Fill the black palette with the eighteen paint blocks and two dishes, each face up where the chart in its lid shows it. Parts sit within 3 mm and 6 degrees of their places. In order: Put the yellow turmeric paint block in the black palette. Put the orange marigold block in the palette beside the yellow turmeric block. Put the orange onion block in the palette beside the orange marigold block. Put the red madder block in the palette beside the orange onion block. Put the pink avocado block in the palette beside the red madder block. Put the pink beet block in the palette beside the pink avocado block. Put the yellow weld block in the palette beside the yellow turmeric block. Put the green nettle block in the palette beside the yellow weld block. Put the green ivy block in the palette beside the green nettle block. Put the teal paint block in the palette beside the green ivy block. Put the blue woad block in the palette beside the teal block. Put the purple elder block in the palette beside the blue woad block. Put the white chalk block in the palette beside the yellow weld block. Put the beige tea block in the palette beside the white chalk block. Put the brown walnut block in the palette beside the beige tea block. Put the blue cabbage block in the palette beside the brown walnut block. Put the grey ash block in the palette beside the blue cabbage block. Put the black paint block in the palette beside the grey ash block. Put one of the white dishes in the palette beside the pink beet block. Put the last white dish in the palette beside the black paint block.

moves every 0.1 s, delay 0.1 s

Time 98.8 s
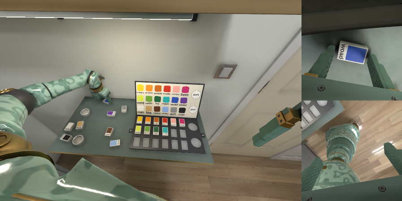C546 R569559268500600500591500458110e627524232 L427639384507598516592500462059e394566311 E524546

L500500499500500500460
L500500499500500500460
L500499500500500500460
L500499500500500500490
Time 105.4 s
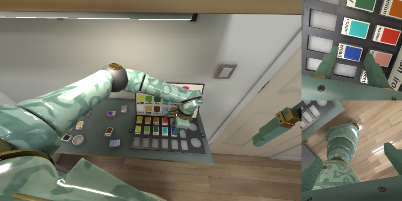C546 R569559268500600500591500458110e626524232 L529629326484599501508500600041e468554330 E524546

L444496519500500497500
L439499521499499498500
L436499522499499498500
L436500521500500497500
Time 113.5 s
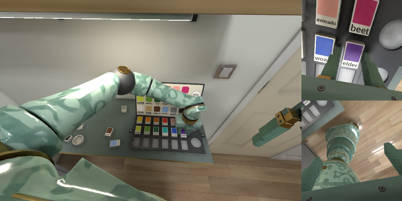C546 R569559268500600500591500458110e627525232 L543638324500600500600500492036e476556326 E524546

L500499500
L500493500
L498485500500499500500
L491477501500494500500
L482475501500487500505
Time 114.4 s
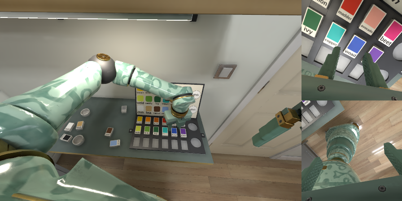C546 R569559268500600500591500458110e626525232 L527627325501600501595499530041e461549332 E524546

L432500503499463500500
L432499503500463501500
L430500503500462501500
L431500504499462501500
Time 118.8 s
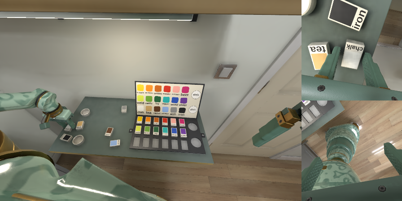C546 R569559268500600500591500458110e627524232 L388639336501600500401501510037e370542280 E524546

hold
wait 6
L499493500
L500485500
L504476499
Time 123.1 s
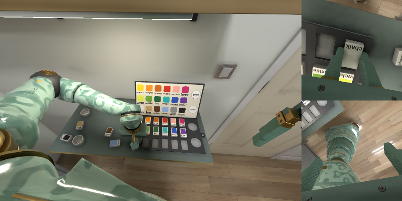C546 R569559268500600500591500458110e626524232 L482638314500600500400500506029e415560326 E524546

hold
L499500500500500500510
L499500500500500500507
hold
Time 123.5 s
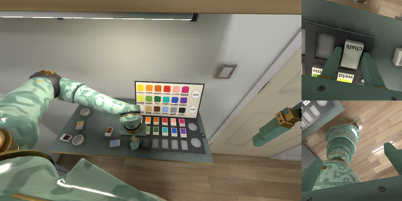C546 R569559268500600500591500458110e626524232 L482638314500600500400500507038e414560326 E524546

hold
L500496499
L500489500
L496482501
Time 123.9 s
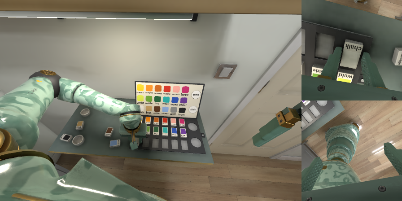C546 R569559268500600500591500458110e626524232 L482637314500600500400500507036e414560326 E524546

L488476504500499501500
L475477507500497500505
L460485511500496500500
L447493515500495500500
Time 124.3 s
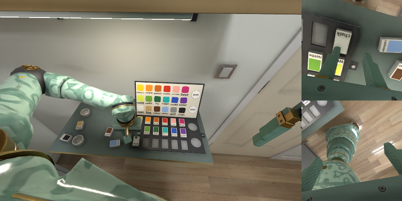C546 R569559268500600500591500458110e626524232 L474628316500600500400500504041e407554324 E524546

L438498517500495501500
L434499519500495501500
L434500519500495500500
L434500519500494500500
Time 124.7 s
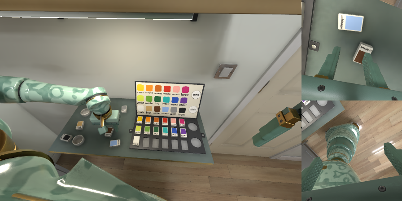C546 R569559268500600500591500458110e627524232 L449627324500600500400500497041e386548308 E524546

L434500518500494501500
L434500519500495501500
Re501500500 L435501519500495501500e486494468
L442505517500495501500
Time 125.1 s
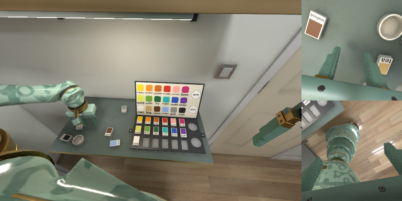C546 R569559268500600500591500458110e627524232 L421627332500600499401500489041e373542289 E524546

L451510514500495501500
L465511509500497501500
L480509506501498500500
L491506503
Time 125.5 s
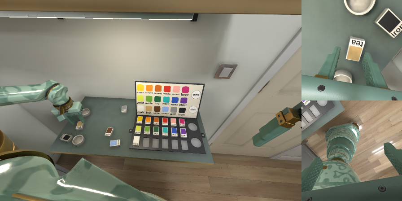C546 R569559268500600500591500458110e627524232 L402631338500600499402500483041e371541283 E524546

hold
L500501500500500501500
L501500499
hold
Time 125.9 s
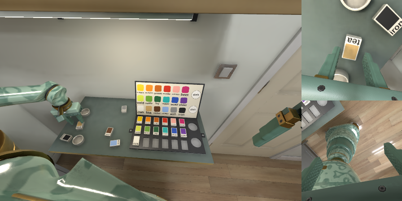C546 R569559268500600500591500458110e627524232 L401632338500600499402500482041e371541283 E524546

hold
hold
L500506500
L500513500500501499500
L500515500
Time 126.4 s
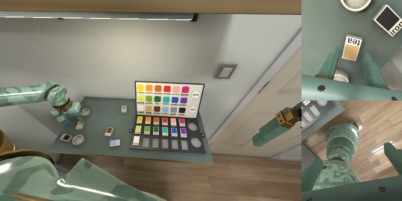C546 R569559268500600500591500458110e627524232 L401633338500600500402500482041e371541284 E524546

L500513499
L500509499
L500504500
L500501500
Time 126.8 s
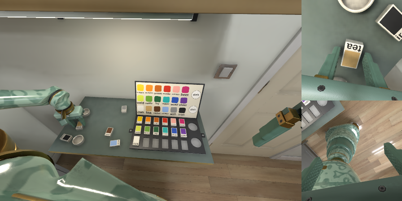C546 R569559268500600500591500458110e627524232 L401639338501600499401501483041e372542286 E524546

hold
L500500499500500500460
hold
hold
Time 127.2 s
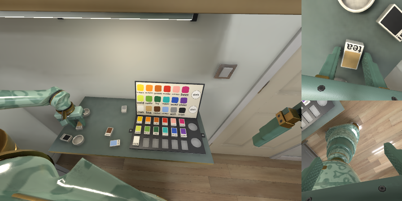C546 R569559268500600500591500458110e627524232 L401639338501600499401501483029e372542286 E524546

hold
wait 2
L500492500
L501484500
L504477499
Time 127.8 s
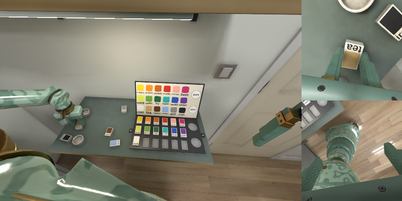C546 R569559268500600500591500458110e627524232 L401637338501600500401501483029e372542286 E524546

L510473497500501500500
L522478495500502500500
L535486491500503500500
L547494488500504500500
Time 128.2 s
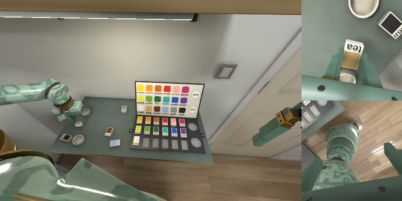C546 R569559268500600500591499458110e627524232 L408628337501600500401501485029e371540282 E524546

L556498486500504500500
L560500485500504500500
L561500484500504499500
L561500483500505499500
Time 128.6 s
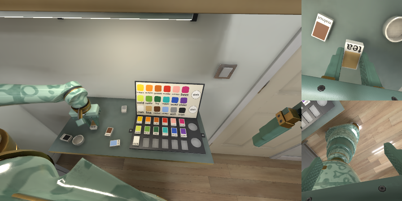C546 R569559268500600500591499458110e627524232 L431627330500600500400500491029e375543291 E524546

L560499484500505499500e529510542
L561500484500504500500e538509547
L560499485500504500500
L559500484499504499500
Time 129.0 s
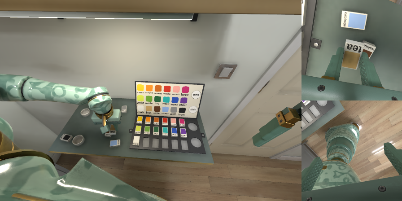C546 R569559268500600500591499458110e627524232 L457627323499600501400499497029e387547309 E524546

L559499484500504499500
L558500484500505499500
L555500486500505499500e556509527
L545502489500504499500
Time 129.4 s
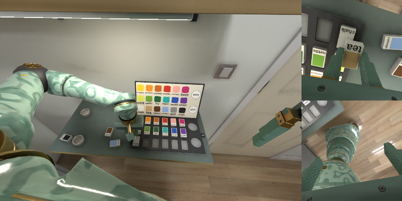C546 R569559268500600500591499458110e626524232 L481627316500600500400500504029e409553325 E524546

L534505491500503500500
L519512494
L508517497
L502515499
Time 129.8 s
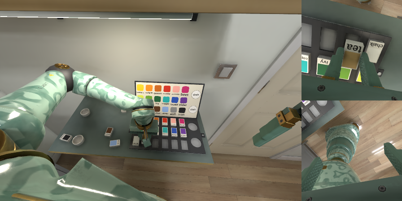C546 R569559268500600500591500458110e626524232 L494631313499600500400499507029e426557331 E524546

L500510499
L500505500
hold
hold
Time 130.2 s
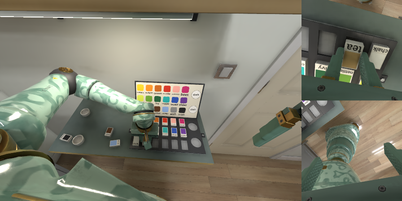C546 R569559268500600500591500458110e626524232 L494635313500600500400500507029e427560330 E524546

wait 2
L499501499500501500500
L499503499
L499505499
L500506499
L500505499
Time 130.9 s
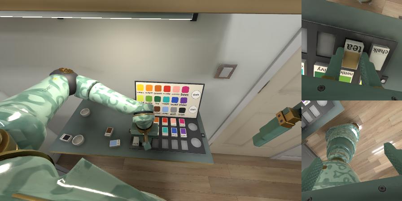C546 R569559268500600500591500458110e627524232 L494636313500600500400500508029e427560330 E524546

L500504500
L499503500
hold
hold
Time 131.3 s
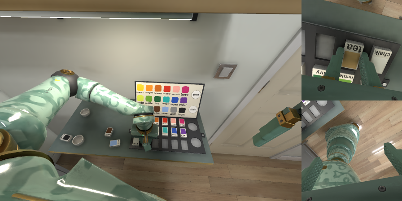C546 R569559268500600500591500458110e626524232 L494638313500600500400500508029e427561330 E524546

L499500500500500500510
L499500500500500500507
hold
hold
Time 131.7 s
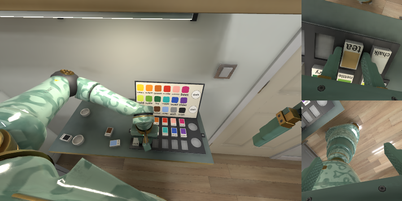C546 R569559268500600500591500458110e627524232 L494638313500600500400500508036e427561330 E524546

L501498500
L500493500
L499486500
L492478502
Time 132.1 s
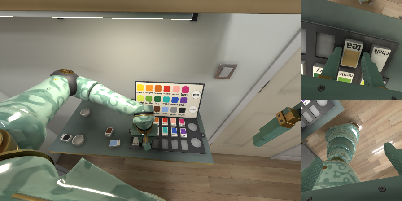C546 R569559268500600500591500458110e626524232 L494636313500600500400500508036e427561330 E524546

L483474504500501500505
L469480508
L457489511500502500500
L447495515
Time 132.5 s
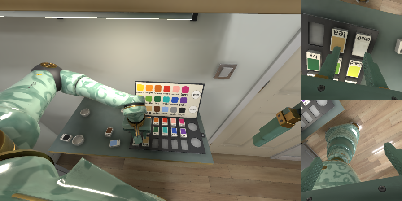C546 R569559268500600500591500458110e626524232 L484627316500600500400500509041e418555329 E524546

L442499516500502500500
L440501516
L443502515500502501500
L450507513
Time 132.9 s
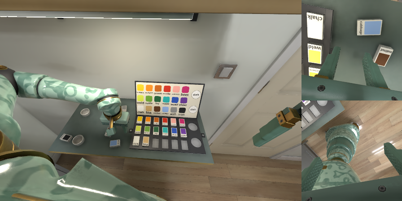C546 R569559268500600500591500458110e627524232 L460627323501600500401501512041e394549316 E524546

L461511511500501500500
L474511507500501500500
L487508504
L496504502
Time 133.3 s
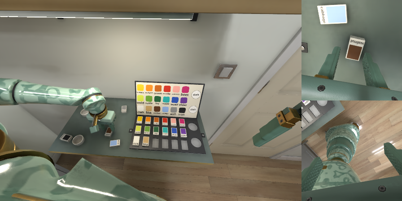C546 R569559268500600500591500458110e627524232 L446631327501600500401501514041e383547304 E524546

L499501500
hold
L500500499
L500501499
L500507500
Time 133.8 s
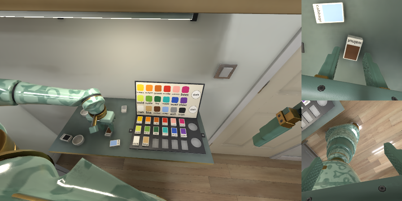C546 R569559268500600500591500458110e627524232 L445632327501600500401501514041e383547304 E524546

L499513500500500501500
L498515500
L499514500e505501506
L500509500
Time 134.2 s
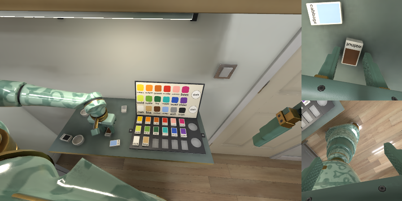C546 R569559268500600500591500458110e627524232 L444637327500600500401500514041e384548305 E524546

L500504500
hold
hold
L500499500500500500460
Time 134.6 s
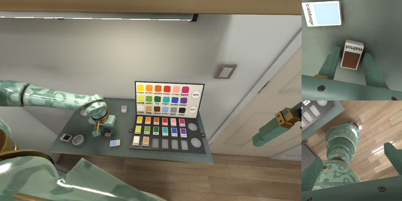C546 R569559268500600500591500458110e627524232 L444640327500600500401500514041e385549307 E524546

hold
hold
hold
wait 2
L500493500
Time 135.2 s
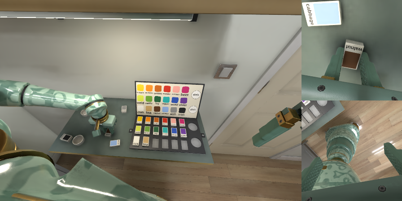C546 R569559268500600500591500458110e627524232 L445640327500600500401500514029e385549307 E524546

L501485500
L504476499
L510473497
L524478494500499500500
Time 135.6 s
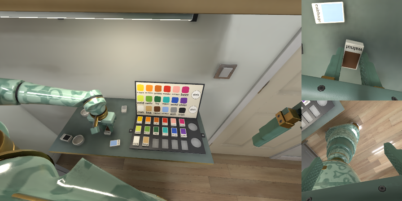C546 R569559268500600500591500458110e627524232 L446632327500600500401500514029e384547305 E524546

L539486491
L554493487500499500500
L562498485500498500500e552510543
L567500484500498500500
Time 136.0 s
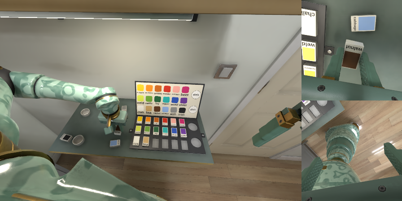C546 R569559268500600500591499458110e627524232 L464627323499600500401499512029e393548314 E524546

L567500484500498500500
L566500484
L563500485500499499500
L552502487500498499500
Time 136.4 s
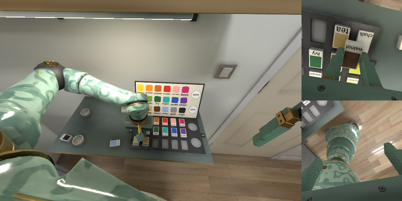C546 R569559268500600500591499458110e626524232 L492627316498600500400498509029e420554330 E524546

L538505490
L521512495
L509516498
L502516499
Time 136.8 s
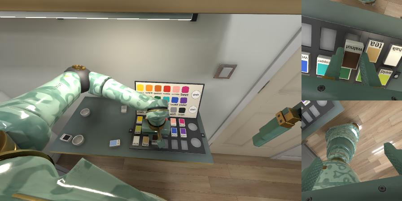C546 R569559268500600500591500458110e626524232 L506631312499600500400499508029e438559332 E524546

L500511500
hold
L500501500
hold
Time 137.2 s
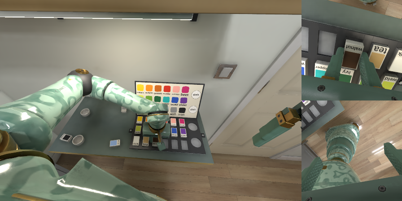C546 R569559268500600500591500458110e626524232 L506635312499600500400499508029e439562331 E524546

hold
L499501499
L499503498
L500505498
L500506499
